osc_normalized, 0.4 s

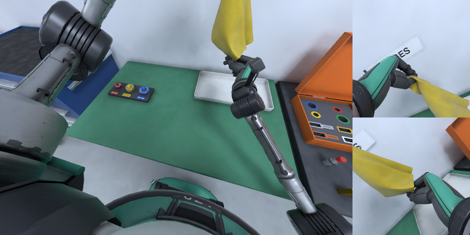R 590 -41 216, 73 67 -12, 68 -72 12, 0, tips 17 47 123, 29 52 126, 5 35 118, -10 43 56, -22 42 51. L 636 18 468, 53 -15 -83, -84 1 -54, 0, tips 14 -37 125, 25 -47 125, 6 -48 126, -10 -43 56, -22 -42 51. Base. Head 16 49. Camera 134 21 467, 52 18 -83, 27 -96 -4

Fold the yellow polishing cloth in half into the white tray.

[0.046, -0.288, 0.242, -0.357, 0.017, 0.071, 1.00, 0.000, 0.000, 0.000, 0.000, 0.000, 0.000, 0.000, 0.000, 0.000, 0.000, 0.000, 0.000, 0.000, 0.000, 0.000, -0.014, 0.261, -0.091, -0.255, 0.083, 0.043, 1.00, 0.000, 0.000, 0.000, 0.000, 0.000, 0.000, 0.000, 0.000, 0.000, 0.000, 0.000, 0.000, 0.000, 0.000, 0.000, 0.000, 0.000, 0.000, 0.000, 0.000]
